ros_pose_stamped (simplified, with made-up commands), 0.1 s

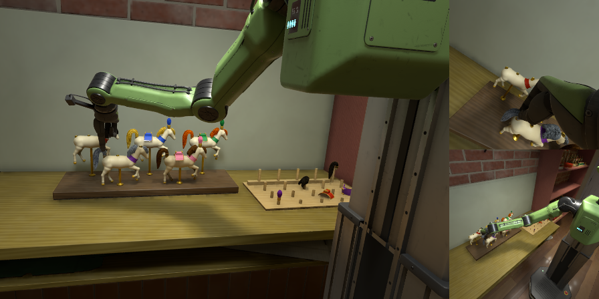R 478 -586 153, 4 -8 -100, 4 -100 8, 0, tips 14 41 124, 17 51 125, 6 44 68, -10 41 60. Base. Camera 293 421 412, -19 -95 -25, -98 18 7
pose: {position: {x: 0.4782, y: -0.5856, z: 0.1533}, orientation: {x: 0.999, y: 0.020, z: 0.017, w: 0.039}}
gripper: {position: 0.0000}
thumb: {thumb_x: 0.0144, thumb_y: 0.0405, thumb_z: 0.1243}
index: {index_x: 0.0166, index_y: 0.0515, index_z: 0.1255}
middle: {middle_x: 0.0062, middle_y: 0.0439, middle_z: 0.0682}
ring: {ring_x: -0.0103, ring_y: 0.0410, ring_z: 0.0603}
base: {forward: 0.0000, left: 0.0000, turn_left: 0.000}

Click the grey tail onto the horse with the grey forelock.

pose: {position: {x: 0.4759, y: -0.5878, z: 0.1468}, orientation: {x: 0.999, y: 0.019, z: 0.008, w: 0.034}}
thumb: {thumb_x: 0.0168, thumb_y: 0.0570, thumb_z: 0.1194}
index: {index_x: 0.0199, index_y: 0.0354, index_z: 0.1195}
middle: {middle_x: 0.0062, middle_y: 0.0439, middle_z: 0.0657}
ring: {ring_x: -0.0103, ring_y: 0.0419, ring_z: 0.0581}
base: {forward: 0.0001, left: 0.0000, turn_left: 0.000}
